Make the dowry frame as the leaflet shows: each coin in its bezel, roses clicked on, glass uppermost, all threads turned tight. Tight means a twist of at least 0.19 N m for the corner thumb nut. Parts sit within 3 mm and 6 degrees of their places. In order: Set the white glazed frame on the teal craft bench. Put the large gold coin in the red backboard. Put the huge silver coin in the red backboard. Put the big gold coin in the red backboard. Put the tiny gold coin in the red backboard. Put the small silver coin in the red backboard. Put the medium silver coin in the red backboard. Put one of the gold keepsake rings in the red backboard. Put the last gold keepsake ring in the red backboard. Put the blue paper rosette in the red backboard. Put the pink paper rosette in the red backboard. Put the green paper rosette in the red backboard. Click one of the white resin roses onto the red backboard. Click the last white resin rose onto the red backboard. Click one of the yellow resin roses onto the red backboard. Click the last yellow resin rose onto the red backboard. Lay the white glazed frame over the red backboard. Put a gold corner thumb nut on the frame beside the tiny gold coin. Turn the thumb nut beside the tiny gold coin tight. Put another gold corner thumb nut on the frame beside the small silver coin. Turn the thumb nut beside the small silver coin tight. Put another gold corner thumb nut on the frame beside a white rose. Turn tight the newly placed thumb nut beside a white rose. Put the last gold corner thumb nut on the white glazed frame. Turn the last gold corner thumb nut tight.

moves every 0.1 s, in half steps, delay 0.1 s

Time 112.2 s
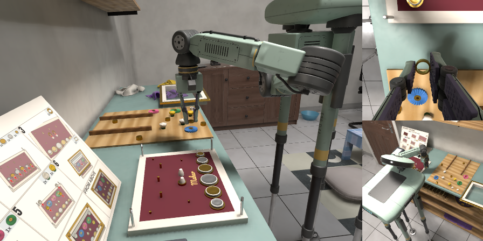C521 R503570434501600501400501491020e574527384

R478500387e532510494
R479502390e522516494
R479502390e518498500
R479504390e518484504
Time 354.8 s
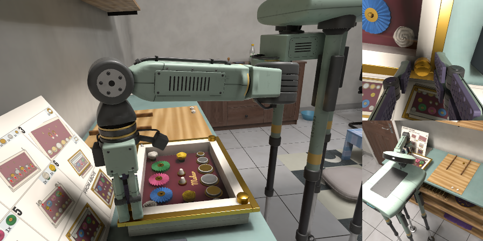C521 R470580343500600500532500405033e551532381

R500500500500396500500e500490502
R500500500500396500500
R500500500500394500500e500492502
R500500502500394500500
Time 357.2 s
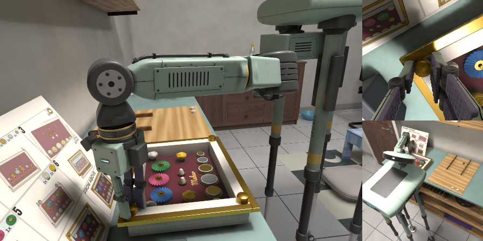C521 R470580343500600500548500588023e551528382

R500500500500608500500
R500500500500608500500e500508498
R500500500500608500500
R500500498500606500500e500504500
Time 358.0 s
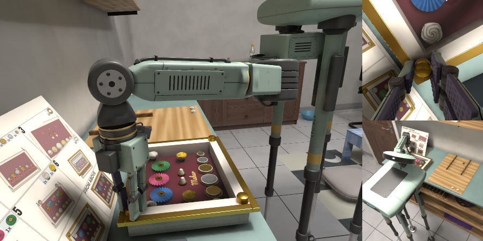C521 R470580343500600500590500457022e551531381

R498500500500606500500
R498500500500608500500e498504500
R498500500500610500500
R498500500502610500500e498502502
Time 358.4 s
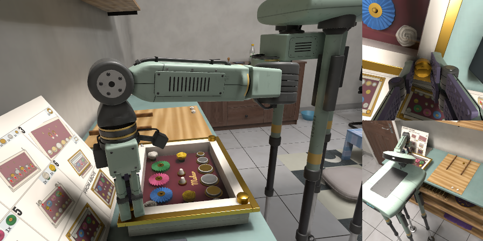C521 R471580343500600500522500402022e551532381

R498500500502608500500
R498500500500608500500
R498500500500604500500e500502500
R498500500502580500500
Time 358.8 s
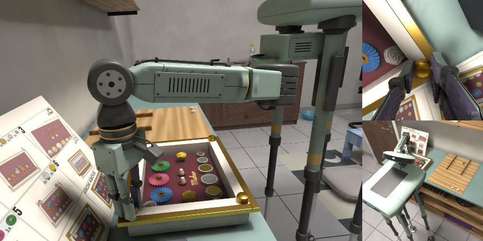C521 R471580343501600500444500417023e551533380

R498500500502554500500
R498500502500542500500
R498500502500540500500
R498500502500540500500
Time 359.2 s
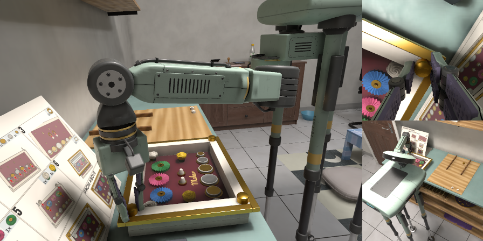C521 R470580343500600500414500449023e551534380

R498500500500540500500
R500500502500540500500e500496500
R500500502500538500500
R500500502502530500500
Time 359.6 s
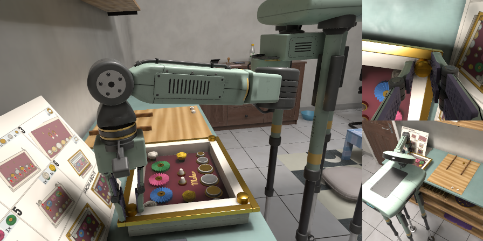C521 R470580343500600500402500480023e551534380

R500500502502520500500
R500500502500516500500
R500500500500496500500
hold
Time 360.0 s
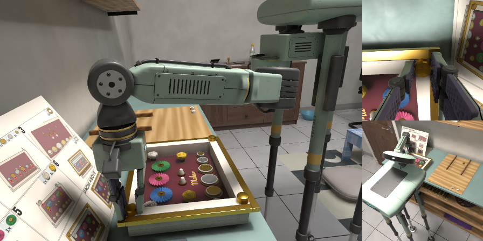C521 R470580342500600500400500496023e551534380

R500500500500494500500
hold
hold
R500500500500498500512
hold
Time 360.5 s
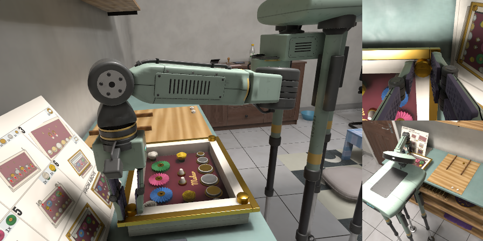C521 R470580342500600500400500493023e551535380

hold
hold
hold
hold
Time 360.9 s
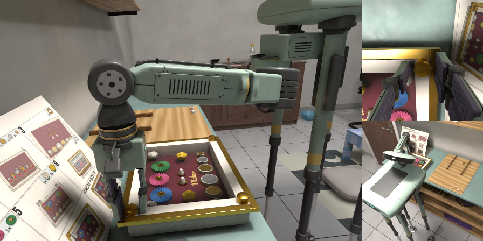C521 R470580343500600500400500492035e551535380

R500492500
R500480500
R499464516
R496452542
R494456570500496500500e516472501
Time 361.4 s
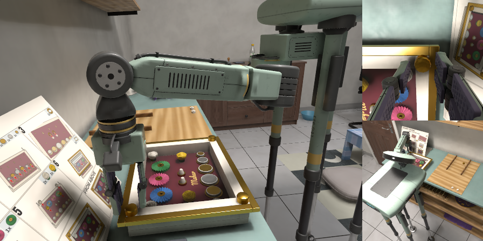C521 R470576344500600500400500492035e551533381

R492474592500490500500e520474500
R491492606500482498500
R490500612502474498500
R490500612502468500500e504490501
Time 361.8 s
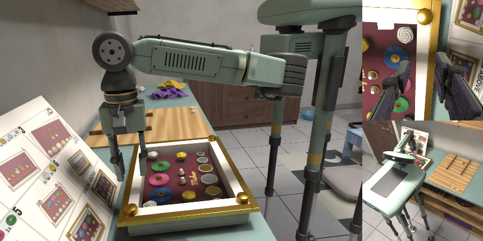C521 R469570362500600499401500484035e555528381

R492500613502464500500e499484504
R492500611502462500500e491486506
R490502612502462500500e484486509
R489500614502462500500e482484511
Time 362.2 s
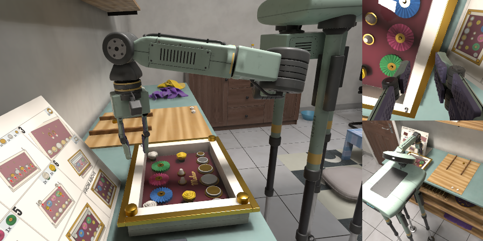C521 R467570383500600499407500463035e555525381

R489500614502462500500e471482514
R489500614502462498500e468480518
R489500614502462498500e463478521
R488500612502462500500e460478525
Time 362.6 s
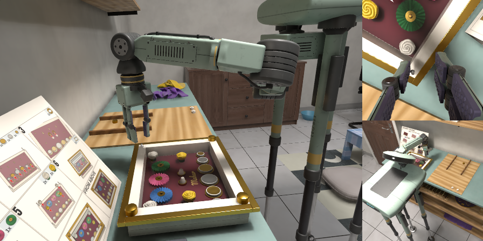C521 R464570411500600499423500436035e550521385

R486500611502462500500
R484500609502462500500e442504525
R478500608502462500500e434506532
R470502608502462500500e432494543
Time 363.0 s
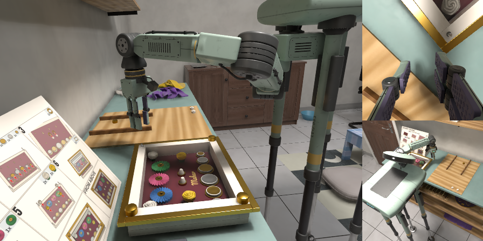C521 R462570435500600500444500417035e539518390

R461500604500462500500e425502550
R455498601500462500500e420516553
R450500596502462500500e424508562
R443500593502462502500e430496572
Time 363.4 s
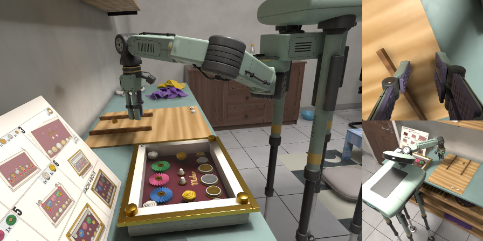C521 R454570458501600500470500405035e523519401

R435500591500462502500e433494580
R429500588500462502500e433498589
R424500583500462502500e438504594
R423500578500466502500e443508601
